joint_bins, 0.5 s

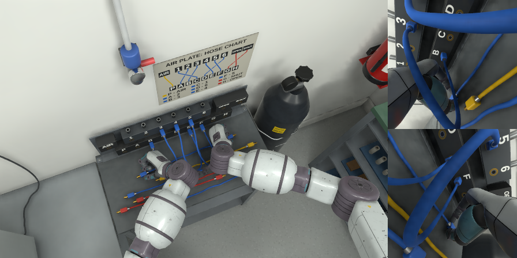R joints 57 29 -71 83 -1 -80 46, 766 -203 780, 7 -59 -81, 100 5 5, 7, tips 21 39 153, 23 78 155, 8 55 93. L joints 50 21 -59 82 -10 -88 43, 746 175 780, -1 59 -81, -99 -9 -5, 7, tips 21 -39 153, 24 -77 155, 8 -54 93. Torso joints 547. Base. Camera 347 153 2059, 36 -17 -92, -37 -93 2

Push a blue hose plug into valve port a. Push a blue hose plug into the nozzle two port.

128 128 128 128 128 129 128 1 129 132 128 129 120 127 128 128 128 128 128 128 128 128 128 128 1 128 122 127 129 133 127 128 128 128 128 128 128 128
